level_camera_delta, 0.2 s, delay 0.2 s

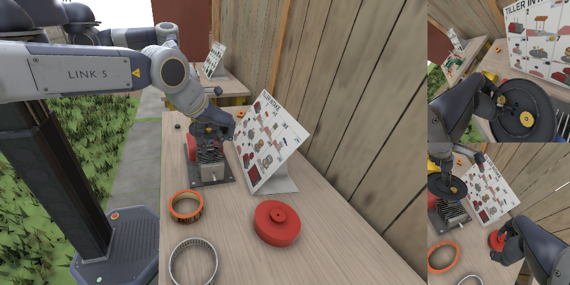R 0 282 405, 0 100 1, 80 0 60, 22, tips 15 21 124, 15 72 126, 6 44 74, -10 40 66, -21 39 59. L -31 385 743, 0 100 0, -35 0 -94, 9, tips 14 -30 124, 16 -63 125, 7 -45 63, -10 -43 56, -22 -42 51. Base. Camera 606, 1 56 83, 100 -1 0

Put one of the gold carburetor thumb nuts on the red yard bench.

R500500500500500500499t500501500i500500500m500500500r500500500l500500501 L501500501500522500504t499503500i500497500m500500500r500501500l500500500 B500500500
